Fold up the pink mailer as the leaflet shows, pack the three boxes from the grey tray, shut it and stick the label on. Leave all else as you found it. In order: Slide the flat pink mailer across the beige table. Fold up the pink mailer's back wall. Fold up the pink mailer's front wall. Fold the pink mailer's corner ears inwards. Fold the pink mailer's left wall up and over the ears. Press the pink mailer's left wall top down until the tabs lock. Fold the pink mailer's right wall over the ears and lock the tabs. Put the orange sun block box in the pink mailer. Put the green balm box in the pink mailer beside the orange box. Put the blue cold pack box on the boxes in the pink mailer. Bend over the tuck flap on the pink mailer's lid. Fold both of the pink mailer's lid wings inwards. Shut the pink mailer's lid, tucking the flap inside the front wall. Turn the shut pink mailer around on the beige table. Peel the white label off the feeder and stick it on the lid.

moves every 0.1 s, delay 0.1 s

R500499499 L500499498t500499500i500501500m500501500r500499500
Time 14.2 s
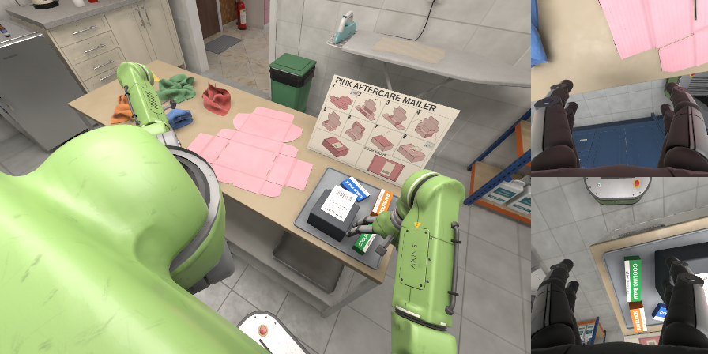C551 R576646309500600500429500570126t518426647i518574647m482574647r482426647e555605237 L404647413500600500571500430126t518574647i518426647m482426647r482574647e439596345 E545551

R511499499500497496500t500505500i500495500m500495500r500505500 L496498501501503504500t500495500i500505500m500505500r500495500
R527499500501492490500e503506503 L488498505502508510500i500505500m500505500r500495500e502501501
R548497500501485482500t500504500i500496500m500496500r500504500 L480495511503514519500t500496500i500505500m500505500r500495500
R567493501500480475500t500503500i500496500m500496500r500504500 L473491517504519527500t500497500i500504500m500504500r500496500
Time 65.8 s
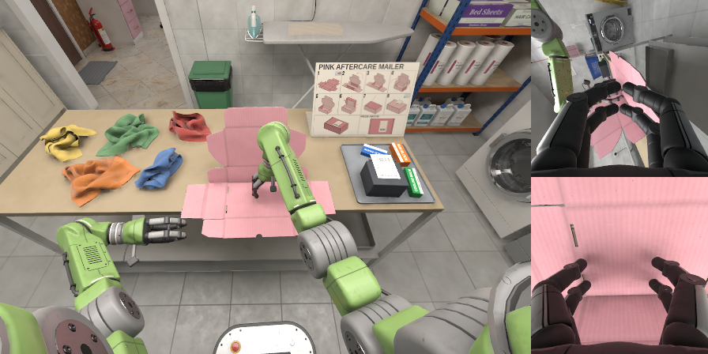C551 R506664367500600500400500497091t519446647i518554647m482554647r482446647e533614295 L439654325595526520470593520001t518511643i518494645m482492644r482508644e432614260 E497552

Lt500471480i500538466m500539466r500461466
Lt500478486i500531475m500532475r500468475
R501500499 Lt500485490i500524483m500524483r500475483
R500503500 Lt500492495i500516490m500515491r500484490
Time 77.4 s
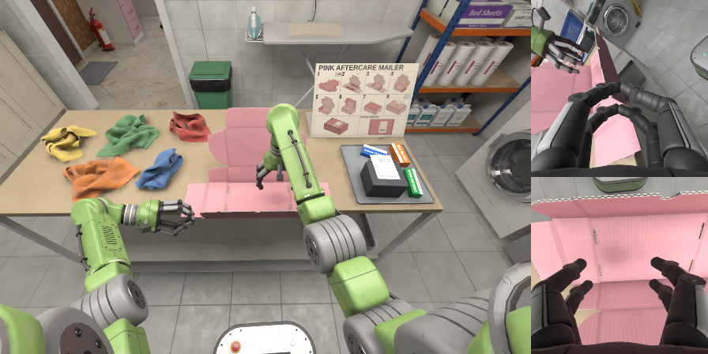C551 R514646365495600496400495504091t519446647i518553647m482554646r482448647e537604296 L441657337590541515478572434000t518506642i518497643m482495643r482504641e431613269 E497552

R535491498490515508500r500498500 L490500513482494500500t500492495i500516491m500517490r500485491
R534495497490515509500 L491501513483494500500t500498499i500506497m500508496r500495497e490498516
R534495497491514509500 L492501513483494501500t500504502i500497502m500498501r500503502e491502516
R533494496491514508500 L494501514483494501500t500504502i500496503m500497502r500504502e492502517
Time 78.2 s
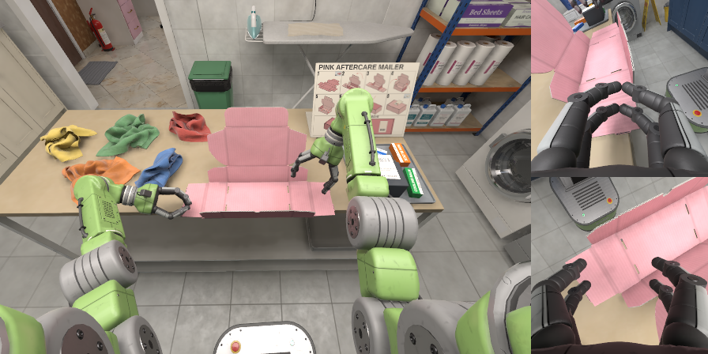C551 R538641363467592479414480547092t519446647i518554647m482554646r482446647e553592298 L436658349588546508492532405000t518509643i518497644m482494644r482506643e423611281 E497552

R519504498491514508500 L509506521482494500500t500476485i500532475m500533475r500467475
R515506499491514508500e509496505 L510506522483493500500t500484491i500525484m500524484r500476484e498500523
R513508499491515509500e509500505 L509506521484494500500t500491495i500516491m500516491r500485491e498503522
R511510499491515509500 L505503512490496500500t500498499i500507497m500506497r500494497
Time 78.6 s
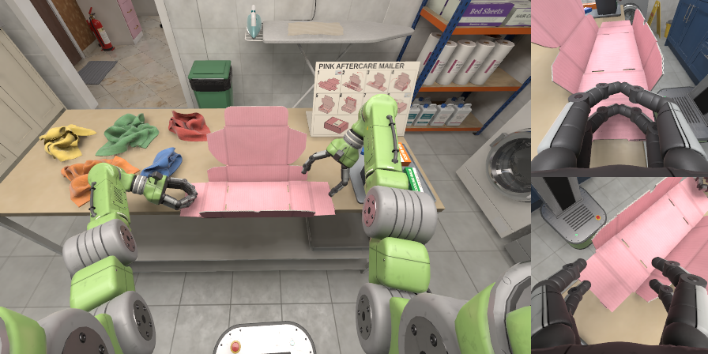C551 R545643362451584476429477566092t519446647i518554647m482554646r482446647e560589301 L439660358589546503500506400000t518506642i518497644m482495643r482505642e421608291 E497552

R509511500491514509500 Lt500505502i500497502m500497502r500504502
R506513499491514508500 L501500498t500504501i500496502
R504512499491515508500 Lm500498501
R503513499491515508500 Lt500488494i500517490m500517490r500482491
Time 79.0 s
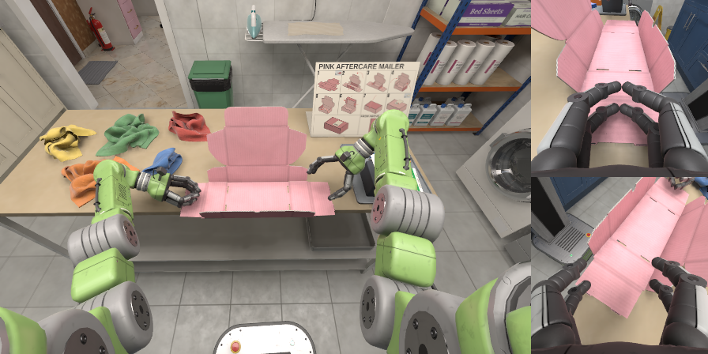C551 R548648362436573477448480583092t519446647i518554647m482554646r482446647e566592303 L440661361588547502503500400001t518511644i518494645m482492645r482508644e421609295 E497552

R503514500492515509500 L500500499t500474485i500534474m500534475r500465476
R502515500492515509500 Lt500471480i500538465m500539466r500461466
R501515500491515509500 Lt500478485i500532475m500533475r500468475
R501516500491515508500 Lt500485490i500524483m500525483r500476483
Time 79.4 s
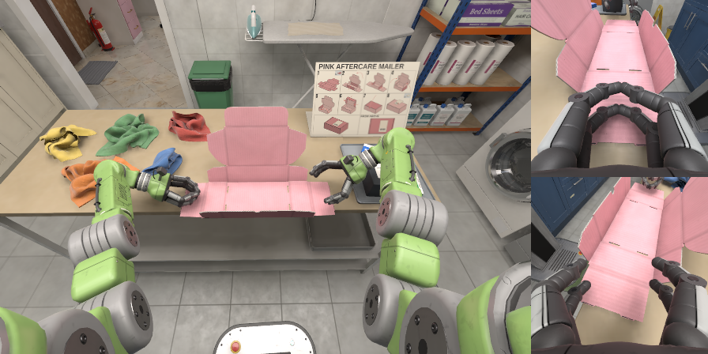C551 R549655363421560485472488595092t519446647i518554647m482554646r482446647e571598302 L440662361588547503503500400000t518506642i518497643m482495643r482504642e421609295 E497552

R502515499492515508500 Lt500491495i500516491m500516491r500485491
R501515499492515508500 Lt500498499i500506497m500507497r500494497
R501514499492514508500 Lt500504502i500497502m500498502r500503502
R501508499495508505500 Lt500504502i500496503m500497502r500503502
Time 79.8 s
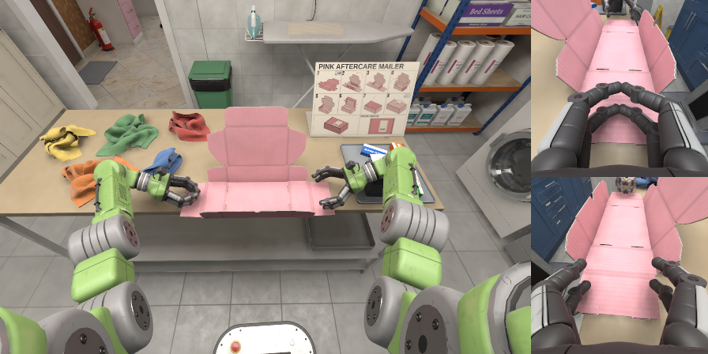C551 R549660364414550495492497600092t519446647i518554647m482554646r482446647e573602301 L440662361588547503503500400000t518508642i518496643m482494643r482506643e421609295 E497552

R500503499498503502500 Lt500503501i500497502
Lt500495498i500508496m500507496r500493496
Lt500480490i500527482m500526483r500474483
Lt500470481i500539466m500538467r500462468
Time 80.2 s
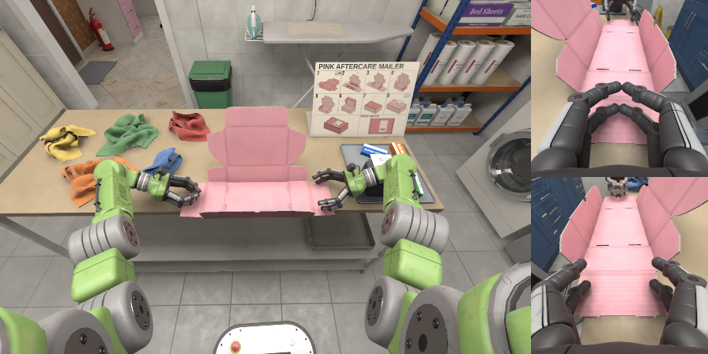C551 R549662364412547497497500600092t519446647i518554647m482554646r482446647e574604300 L440662361588547503503500400000t518509643i518497644m482494643r482506643e421609295 E497552

Lt500476486i500532475m500532476r500469477
R499498499 L500499498t500484490i500524483m500523484r500478485
Re495524492 L499499497t500491495i500516491m500515492r500486493
R499499498 Lt500498498i500507497m500506498r500495498
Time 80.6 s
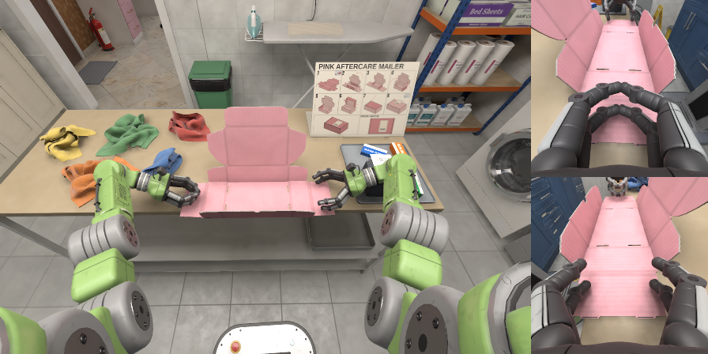C551 R549661364412547497497500600092t519446647i518554647m482554646r482446647e574604300 L440662360588547503503500400000t518507642i518497644m482495642r482505641e421609294 E497552

Lt500505502i500497502m500497503r500504503
Li500496502m500497502
hold
Lt500493497i500510495m500511495r500490495
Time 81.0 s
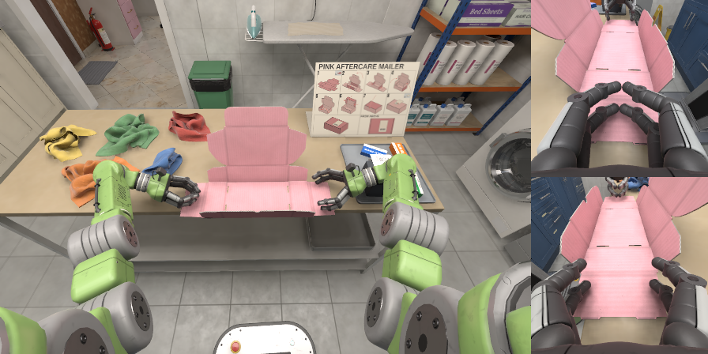C551 R549662364412547497497500600092t519446647i518554647m482554646r482446647e574604300 L440662360588547503503500400001t518511644i518494645m482492645r482508644e421609294 E497552

Lt500478489i500529481m500529482r500471482
Lt500470479i500539465m500540466r500460466
Lt500475483i500533472m500534472r500466473
Lt500483489i500526481m500526481r500474482
Lt500490494i500518489m500518489r500483490
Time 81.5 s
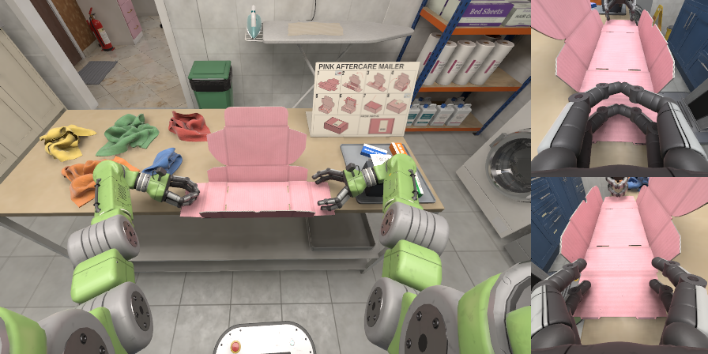C551 R549662364412547497497500600092t519446647i518554647m482554646r482446647e574604300 L440662360588547503503500400000t518507642i518497643m482495643r482505642e421609294 E497552

Lt500496498i500509496m500509496r500492496
Lt500503501i500499501m500500501r500501501
Lt500504501i500496502m500497502r500503502
hold
Lt500501500i500499500m500501499r500499500
Lt500485493i500520488m500521487r500479488
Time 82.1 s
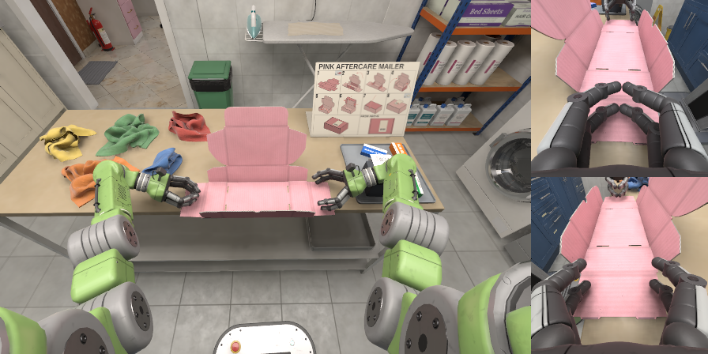C551 R549662364412547497497500600092t519446647i518554647m482554646r482446647e574604300 L440662360588547503503500400001t518511643i518494645m482492645r482508644e421609294 E497552

Lt500472484i500536472m500537472r500464473
Lt500473482i500536469m500537469r500463469
Lt500480488i500529479m500529479r500471479
Lt500487492i500521486m500521486r500479486
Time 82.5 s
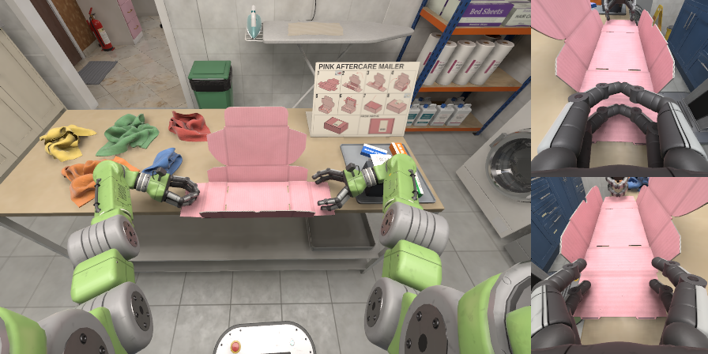C551 R549662364412547497497500600092t519446647i518554647m482554646r482446647e574604300 L440662360588547503503500400000t518507642i518497643m482495642r482505642e421609294 E497552

Lt500494496i500512493m500512493r500488493
Lt500501500i500503499m500503499r500497499
Lt500505502i500496503m500497502r500504502
Lm500497502r500503502
Lt500502501
Lt500488495i500515491m500516492r500484492
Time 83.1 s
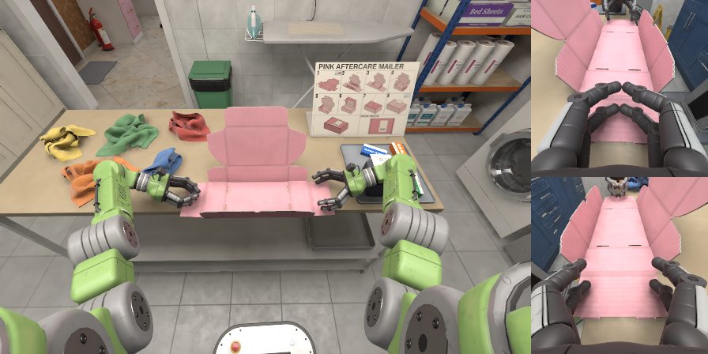C551 R549662364412547497497500600092t519446647i518554647m482554646r482446647e574604300 L440662360588547503503500400002t518512644i518494646m482492644r482508644e421609294 E497552

Lt500475486i500533475m500533477r500467477
Lt500470480i500539465m500539466r500460466
Lt500477485i500532474m500533474r500467474
Lt500484490i500525482m500525483r500475483
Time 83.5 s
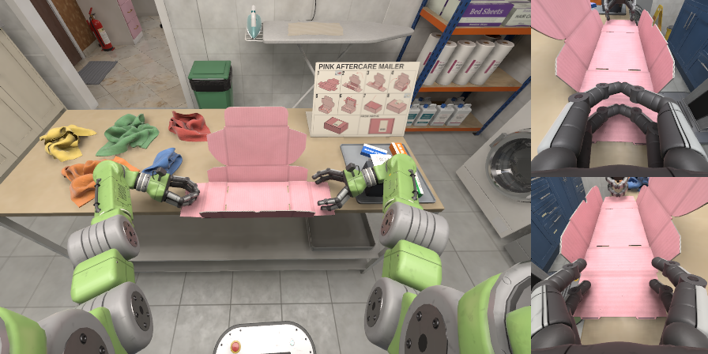C551 R549662364412547497497500600092t519446647i518554647m482554646r482446647e574604300 L440662360588547503503500400000t518506642i518497643m482495642r482505642e421609294 E497552

Lt500491494i500517490m500517490r500483490
Lt500498498i500508496m500507496r500492496
Lt500504501i500498501m500498501r500502501
Lt500504502i500496502m500497502r500503502
Li500496502
Lt500502502i500496502m500496502r500504502
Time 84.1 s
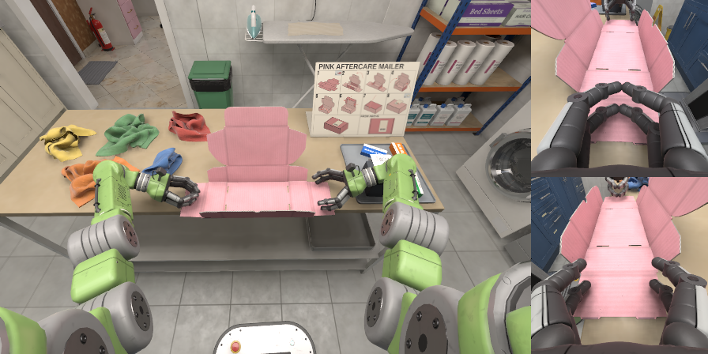C551 R549662364412547497497500600092t519446647i518554647m482554646r482446647e574604300 L440662360588547503503500400000t518511643i518495644m482493644r482507644e421609294 E497552

Lt500520507i500478508m500478508r500523508
Lt500552505i500442505m500446506r500554506
Lt500574490i500422491m500425492r500575492
Lt500567477i500434480m500434480r500566481
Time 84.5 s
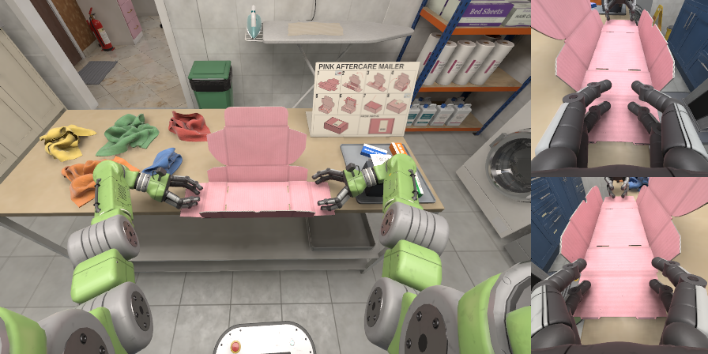C551 R549662364412547497497500600092t519446647i518554647m482554646r482446647e574604300 L440662360588547503503500400050t518535651i518470653m482468653r482532652e421609294 E497552

Lt500538480i500456476m500459481r500541481
Lt500514489m500478484r500522484
Lt500505495m500488491
Lt500499498m500494495r500507493
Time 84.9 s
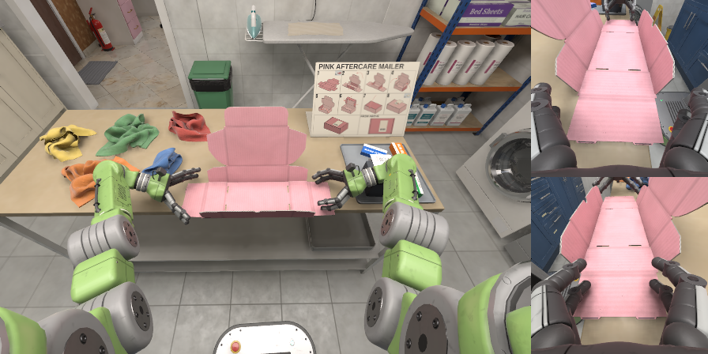C551 R549662364412547497497500600092t519446647i518554647m482554646r482446647e574604300 L440662360588547503503500400126t518600630i518401631m482403633r482598633e421609294 E497552

Lt500501498
Lt500500499
Rt500499500i500502500m500501500r500499500
Rt500488499i500512499m500512499r500488499
Rt500474494i500529494m500529494r500471493 Li500501500m500501500
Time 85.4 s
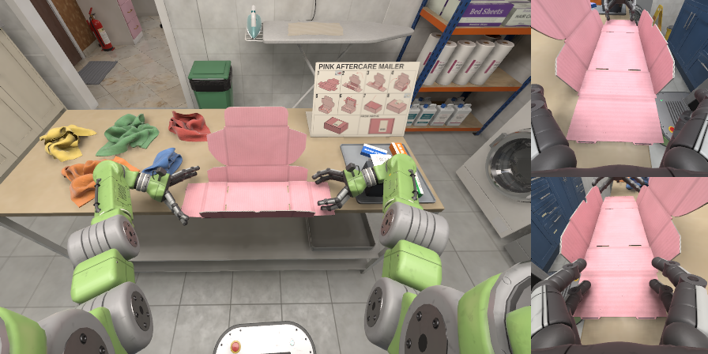C551 R549662364412547497497500600094t519445647i518555647m482555646r482445647e574604300 L440662360588547503503500400126t518601627i518397629m482397628r482601631e421609294 E497552

Rt500462485i500540486m500540486r500460485
Rt499466482i500535483m500535483r500465483
Ri500521487
Rt500489492
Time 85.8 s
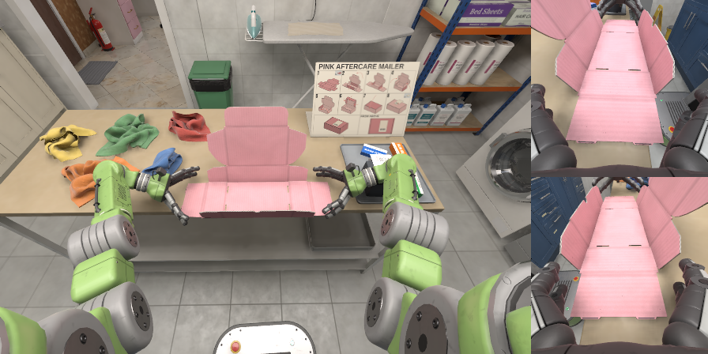C551 R549662364412547497497500600126t519410636i518593635m482593635r482407635e574604300 L440662360588547503503500400126t518601627i518399629m482398629r482601631e421609294 E497552

Rt500494494 Li500498499
Rt500499498r500498499
R497499499e498504499 L505499500
R489499500e493509497 L516499501
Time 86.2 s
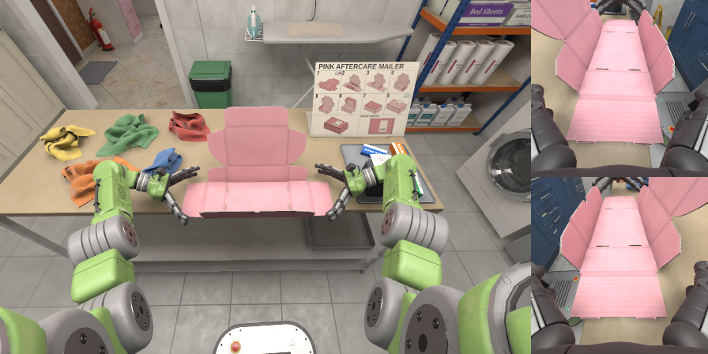C551 R548661364412547497497500600126t518399627i518601629m482602629r482398629e574605300 L440662360588547503503500400126t518601627i518397628m482399629r482601631e421609294 E497552

R482499501e489513495 L526499503
R479499501e488515495 L530498504e509504499
R479499501 L525499503e513504498
R479499501 L514499501
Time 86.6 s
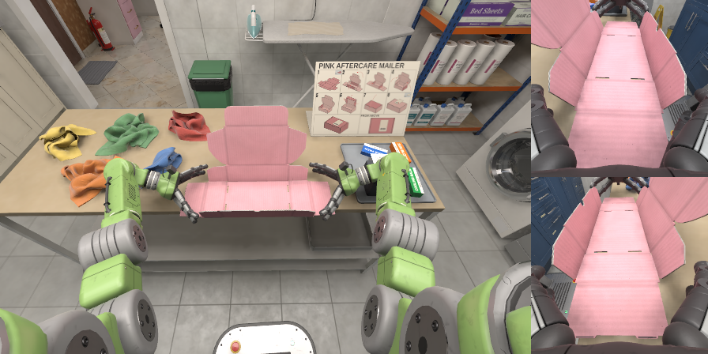C551 R542661365412547497497500600126t518399627i518601629m482602629r482397629e570608298 L449661362588547502503500400126t518601627i518397629m482399629r482601631e426610293 E497552

R482500500
R489499500 L500499499500500500500r500504496
hold
hold
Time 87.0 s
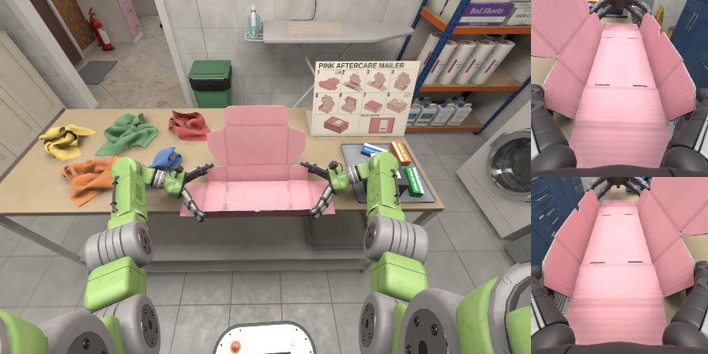C551 R535661365412547497497500600126t518399627i518602629m482602629r482397629e567610296 L452661363588547502503500400126t518601627i518397628m482399629r482601631e428611293 E497552

L500499498r500504496
hold
Li500501500
Rt500505504i500495503m500495503r500505503 L500499499t500495504i500506504m500505504r500496502
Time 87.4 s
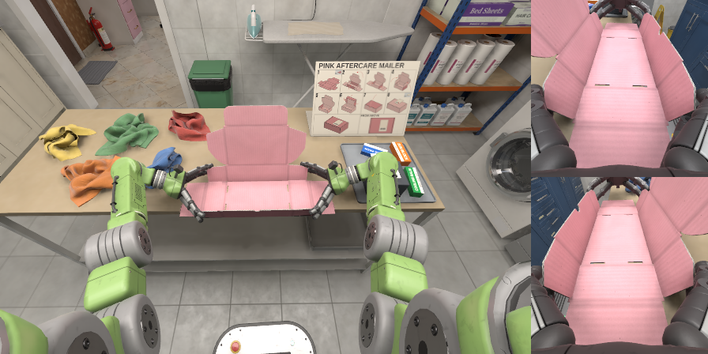C551 R535661365412547497497500600126t518399627i518602629m482602629r482397629e566610296 L452661362588547502503500400126t518601627i518397628m482399629r482602630e428611293 E497552

R501499499t500510509i500489507m500489507r500512507 Lt500490508i500512507m500511507r500489505
R501498499t500500499i500498501m500487508r500512507 L499498499t500489509i500499500m500513508r500489506
R501499498t500496497i500503498m500488508r500511507 Lt500499501m500511507r500505495
R501499498m500490507r500511507 L499498499m500510507r500511492
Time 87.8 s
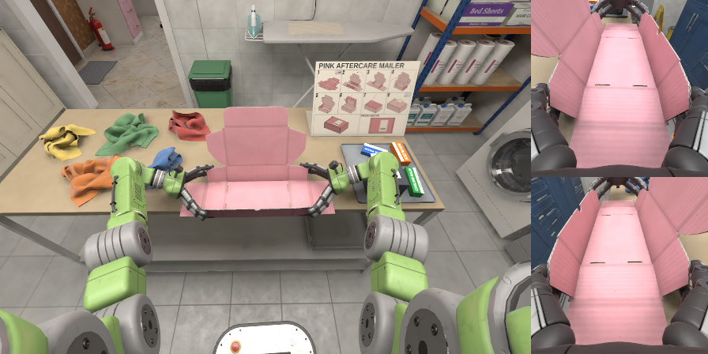C551 R535660365412547497497500600126t518404632i518595633m482592635r482408635e567610297 L452660362588547502503500400126t518593634i518403632m482408635r482591637e428611293 E497552

R501498499m500488508r500501500 Lm500512508
R501498499m500487507 L499498499t500497502i500502501m500502501r500499500
R501498499t500501501i500497502m500497501r500503502 L499498499t500493505i500506504m500504501r500493505
Rt500504502i500494504m500497500r500509505
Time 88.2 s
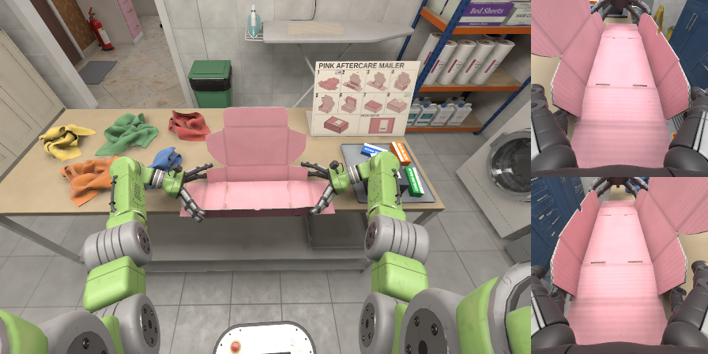C551 R536660365412547497497500600126t518399628i518599630m482579644r482412637e567610296 L452660362588547502503500400126t518595632i518398630m482418642r482600630e427611293 E497552

Ri500494504m500499500 L501499499t500495503i500504503m500504501r500495503
R498499498t500503502i500495503m500498501r500507504 L502499498i500503502m500503501r500496502
R497499498t500503502i500495503m500496502r500506503 L503499498
R497499498t500503502r500505503 L504499498i500502501m500502502
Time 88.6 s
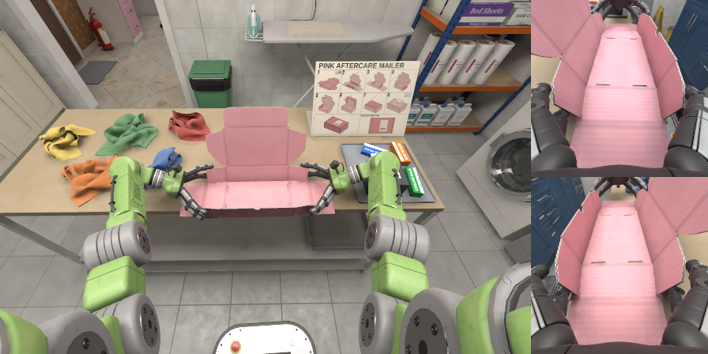C551 R536660365412547497497500600126t518403630i518593635m482578644r482419642e567610296 L452660362588547502503500400126t518589637i518405634m482420642r482592635e428611292 E497552

R497499498t500503502i500496502m500495502r500505503 Lt500499501m500503502r500499501
R497499498t500505504i500494503m500494503r500507504 L503499498t500498502i500503501m500504502r500498501
R497499498m500494503 L503499498t500497502m500505502r500497501
R497499498t500504503i500495503m500495503r500506503 L504499498t500496502i500503501m500505502r500497501
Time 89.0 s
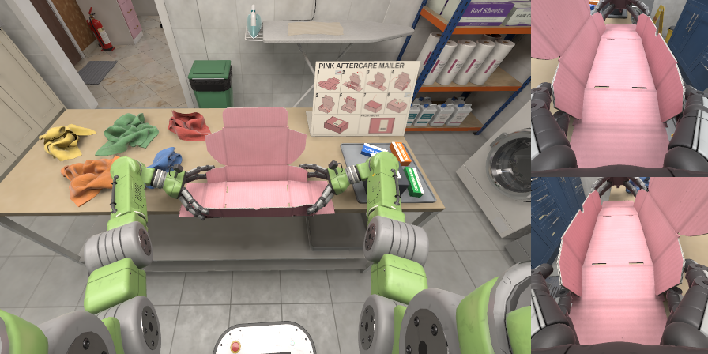C551 R535660365412547497497500600126t518408634i518587638m482573646r482424645e566610295 L453660362588547503503500400126t518587638i518408635m482422643r482590636e428611292 E497552

R497499499t500504503i500495503m500494503r500507503 Lt500497502i500503501m500504502r500497501
R496499499t500504503i500496503m500494503r500507503 L503499498t500495504i500505503m500506504r500495503
R496499498t500503503i500496502m500494502r500507503 L504499499t500496503
R497499498t500503502i500496502m500494501r500506502 L504499499t500496502i500504502m500506503r500496502
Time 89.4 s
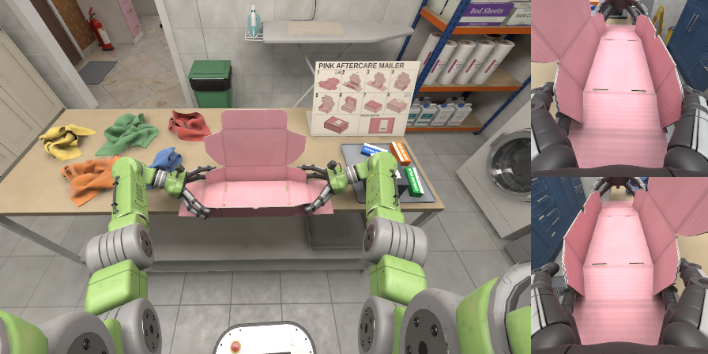C551 R534660365412547497497500600126t518412637i518582641m482570648r482428647e565610295 L454660362588547503503500400126t518584640i518411637m482425645r482587638e429611291 E497552

R497499498t500503502i500496502m500494500r500506502 L503499498t500496502i500504502m500506502r500497502
R497500498t500504503i500495503m500493500r500507501 L503500498
R497500498t500505503i500495503m500493500r500508501 L504500498r500498501
R497499498t500505503i500495503r500507501 L504499498t500497502i500502501m500505502r500498501
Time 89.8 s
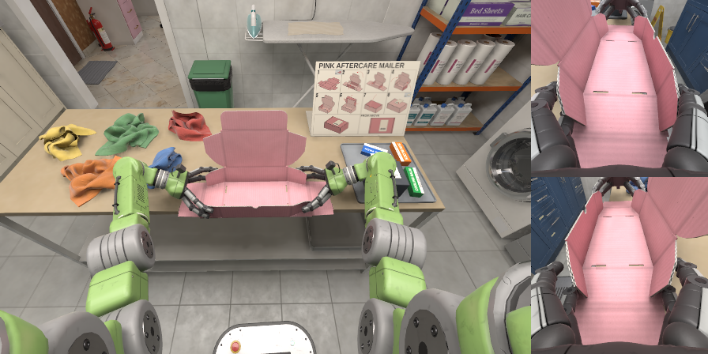C551 R533660364412547497497500600126t518416640i518578643m482565648r482432648e565610294 L455660362588547502503500400126t518581642i518416639m482429647r482583641e429612291 E497552

R497499498 L504499498r500498501
R497499499 L504499498t500497502i500502501m500505502r500498501
R497499499t500509504i500490504m500490499r500511499 L504499498t500496502m500505502
R497499498t500509505 Li500502502m500506502r500498502
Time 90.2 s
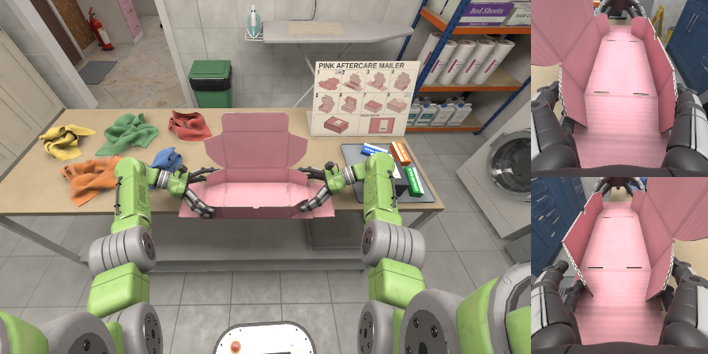C551 R531660364412547497497500600126t518422643i518574646m482560648r482437648e564611294 L456660361588547502503500400126t518580643i518418640m482430648r482580642e430612290 E497552

hold
L501499499t500497501i500502501r500498501
Ri500498501 Lt500496502i500502501m500506501r500497501
Li500502501
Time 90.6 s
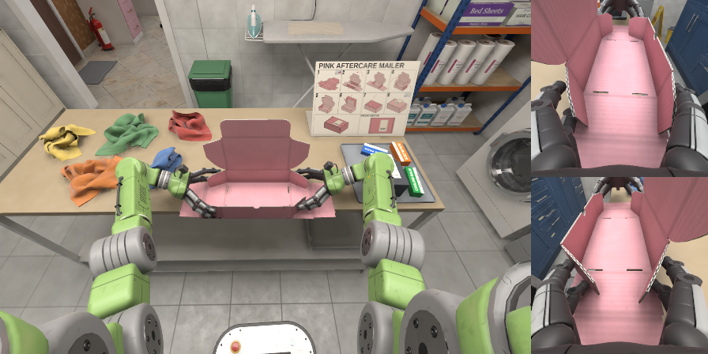C551 R531659364412547497497500600123t518428647i518567649m482554647r482444647e564611294 L457660361588547502503500400126t518578644i518420642m482432649r482578643e430612290 E497552

Rm500496501 Lt500496502i500502501r500498501
Rt500501500 Lt500493504i500505503m500507501r500496503
Lr500496503
R499501499 Lt500493503i500504502m500507500r500496502
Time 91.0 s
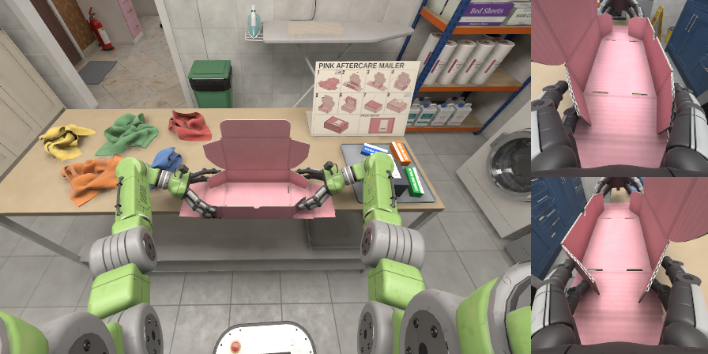C551 R531659364412547497497500600122t518429647i518567649m482554647r482444647e564611294 L457660361588547502502500400126t518577645i518422643m482435649r482576644e430612290 E497552

R499504499
R499508499i500499500e500508501 Lm500503500r500497501e500500500
R500510498r500503501e500511500 Lm500504501e500499500
R500510499i500498500m500497500
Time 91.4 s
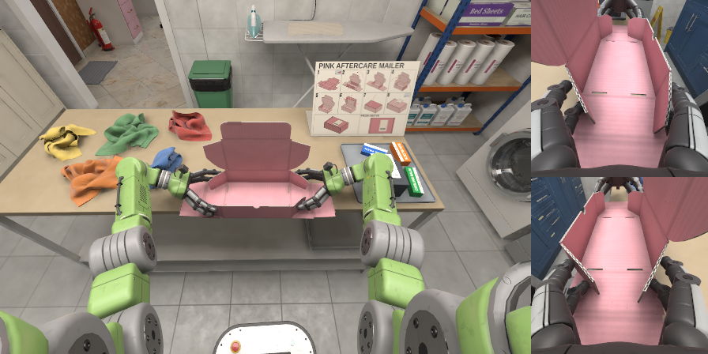C551 R531661364412547497497500600122t518428647i518566649m482553648r482444647e564612294 L457659361588547502502500400126t518574647i518426645m482438648r482572647e430611291 E497552

hold
R499505498m500499501r500504501 Lt500493501i500504502m500507500r500497501
Lt500492501
hold
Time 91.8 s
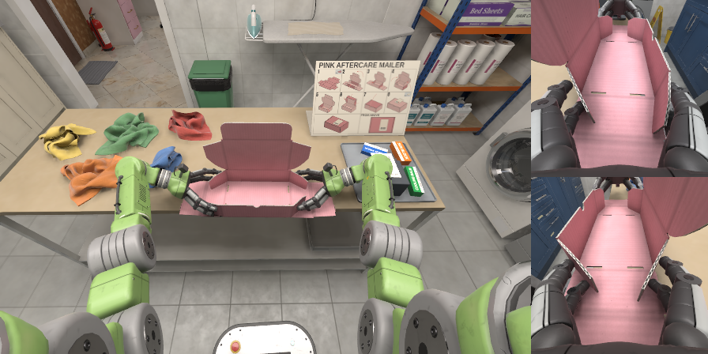C551 R531662365412547497497500600121t518428647i518565649m482553648r482444647e564613295 L457659362588547502502500400126t518573647i518428646m482440648r482570647e430611291 E497552

Rm500498500 Lr500498501
Li500503501m500503500
Li500504502
Re500496501 L500500501t500490502i500512504m500511501r500490503e499494502
